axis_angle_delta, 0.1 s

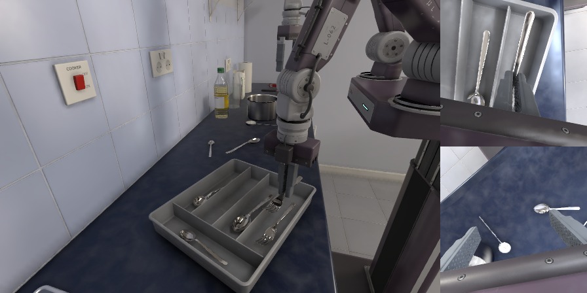R 397 -141 318, 0 0 -100, 40 92 0, 110. L 356 353 87, -1 -1 -100, -92 38 0, 6. Camera 366 844 441, 28 -85 -44, -96 -29 -3

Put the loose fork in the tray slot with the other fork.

right position: 0.0 0.0 0.0
left position: 0.2 2.0 -0.9; rotation: 0.84 -0.46 0.30 0.9; gripper: 0.0
